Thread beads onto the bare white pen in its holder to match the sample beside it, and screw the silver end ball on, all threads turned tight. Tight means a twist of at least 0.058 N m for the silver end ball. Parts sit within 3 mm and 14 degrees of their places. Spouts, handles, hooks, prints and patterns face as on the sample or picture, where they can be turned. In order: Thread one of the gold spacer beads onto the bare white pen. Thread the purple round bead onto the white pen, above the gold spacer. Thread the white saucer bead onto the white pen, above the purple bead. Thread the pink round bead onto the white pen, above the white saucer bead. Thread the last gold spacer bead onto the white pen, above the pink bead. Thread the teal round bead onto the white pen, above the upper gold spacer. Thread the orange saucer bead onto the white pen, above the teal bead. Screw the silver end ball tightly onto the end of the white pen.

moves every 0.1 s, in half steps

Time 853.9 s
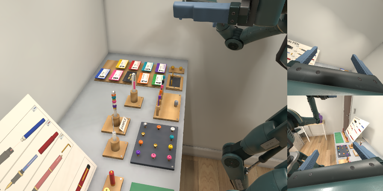C537 R547565444477527406403485519110e611605501 L514517344408507540536471589110e570574278

L500500500500500500460
L500508503499500498460
L499522506496500495460
L498546511493500490460
L498572517490502483460
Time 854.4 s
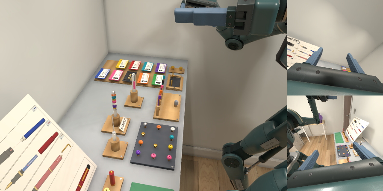C537 R547565444477527406403485519110e611605501 L514524345409513539535473590073e570575278

L495594524486502478460e508524501
L495606526484502475466e507524502
L496612528482502473500e507520502
L496612528482502473500e506516501
L496612528484502475500e504514505
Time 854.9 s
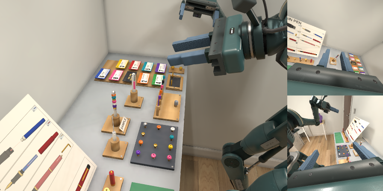C537 R547565444477527406403485519110e611605501 L513552353416539537531478593034e572581278

L496610528484500475500e498516507
L498610527484500475500e492518513
L498610527482502473500e487524520
L496610525482502473500e485530524
L495610526484502475500e484532529
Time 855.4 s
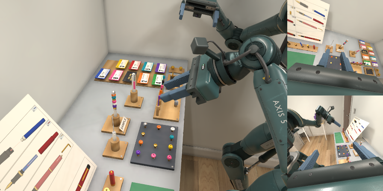C537 R547565444477527406403485519110e611605501 L511581360428563530527486595034e570587282

L496610528484502475500e484536532
L498610527482502473500e482536539
L496608525481502472500e480536543
L496606525480502470500
L497598522482502476500
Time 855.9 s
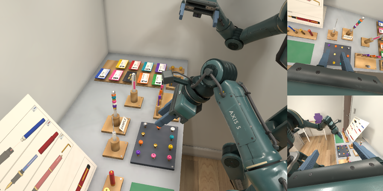C537 R547565444477527406403485519110e611605501 L510610367447583519527495596034e565596292

L497584520488502484500
L499574516493500488500
L499568516496500491500
L498568514495500494500
L498568514496500495500
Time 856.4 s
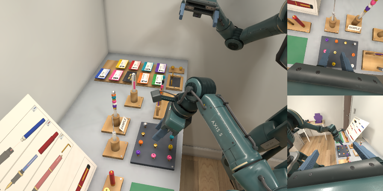C537 R547565444477527406403485519110e611605501 L509630371455588513527499596034e565602298

L498560511496500495500
L499544508496500495500e508518514
L501524504e506512511
L501510502
hold
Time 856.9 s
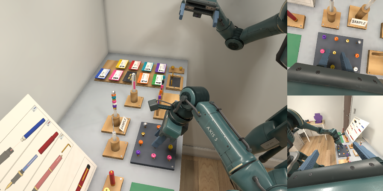C537 R547565444477527406403485519110e611605501 L509638373458590512527500596034e566606301

hold
L500500500
L498508501
L497518500
L497524500
L497524500
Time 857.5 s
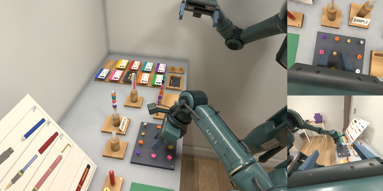C537 R547565444477527406403485519110e611605501 L508642373458590512527500596034e567606301

L500520500
L500514500
L500506500
L500502500
hold
L500500500500500500466
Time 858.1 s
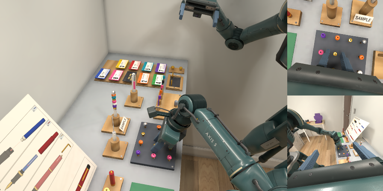C537 R547565444477527406403485519110e611605501 L508644373458590512527500596034e568607301

hold
hold
hold
hold
hold
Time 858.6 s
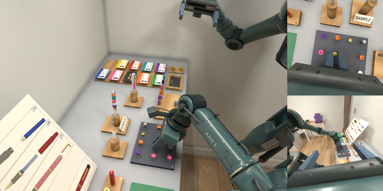C537 R547565444477527406403485519110e611605501 L508644373458590512527500596011e568607301

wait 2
L500492500
L498480501
L496462501
L490446497
L474430495
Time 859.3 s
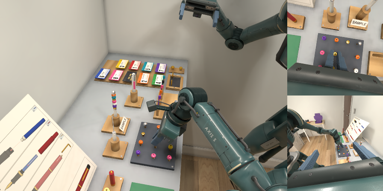C537 R547565444477527406403485519110e611605501 L507637372457590512527500596011e565605301

L458420494500498500500
L447416492500496500500
L440420490500496500500e459472526
L436424491500496500500
L435432494500496500500
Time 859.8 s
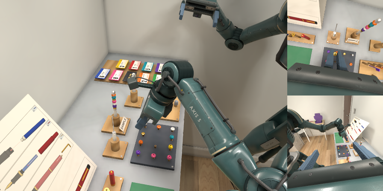C537 R547565444477527406403485519110e611606501 L494616370458590511524500597011e555597307

L436446498
L442466503
L455484504
L469494506
L484500502
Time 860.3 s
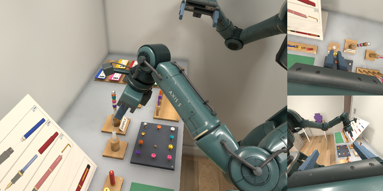C537 R547565444477527406403485519110e611605501 L481607371458590510523500597011e548591313

hold
L500500500
L500500500500498500500
hold
hold
